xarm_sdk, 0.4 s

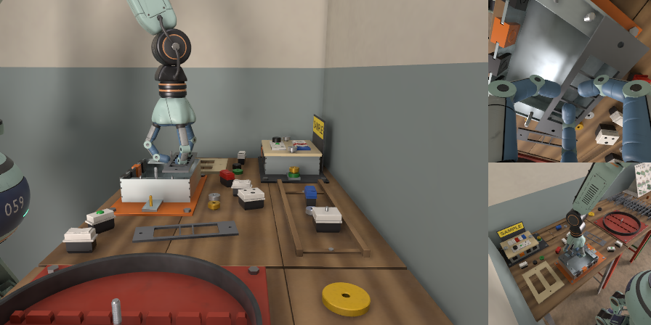R 377 106 67, 0 1 -100, 100 -7 0, 25, tips 0 -21 131, 18 10 132, -18 9 132. Base. Camera 464 -718 271, 8 97 -24, 100 -8 0
arm.set_servo_cartesian([377.1, 105.7, 66.5, 179.9, -0.3, 85.8])
arm.set_gripper_position(150)
arm.move_thumb(0.0, -20.7, 131.0)
arm.move_index(17.9, 9.8, 132.0)
arm.move_middle(-18.3, 9.5, 131.9)
base.move(0.0, 0.0, 0.0)

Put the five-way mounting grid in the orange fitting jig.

arm.set_servo_cartesian([373.1, 105.7, 62.7, 180.2, 0.0, 84.7])
arm.set_gripper_position(137)
arm.move_thumb(0.0, -21.7, 132.0)
arm.move_index(15.9, 8.8, 131.0)
arm.move_middle(-16.3, 9.5, 130.9)
base.move(0.0, -0.2, 0.0)
